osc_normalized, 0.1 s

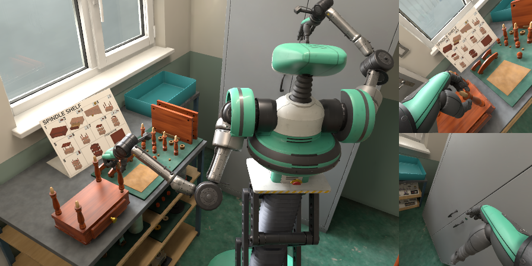R 556 -169 571, 0 0 -100, 100 0 0, 96, tips 15 -12 123, 21 106 124, 4 106 125, -13 107 122, -28 104 102. L 46 651 218, 4 0 -100, -73 -68 -3, 17, tips 16 -35 122, 23 -67 125, 4 -65 123, -10 -40 66, -22 -39 60. Base. Camera -993 400 1112, 82 -5 -57, -4 -100 3

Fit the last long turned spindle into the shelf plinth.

[0.000, 0.000, 0.000, 0.000, 0.000, 0.000, -1.00, 0.000, 0.000, 0.000, 0.000, 0.000, 0.000, 0.000, 0.000, 0.000, 0.000, 0.000, 0.000, 0.000, 0.000, 0.000, -0.001, 0.002, -0.009, 0.000, 0.000, 0.000, 0.96, 0.000, 0.000, 0.000, 0.000, 0.000, 0.000, 0.000, 0.000, 0.000, 0.000, 0.000, 0.000, 0.000, 0.000, 0.000, 0.000, 0.000, 0.000]
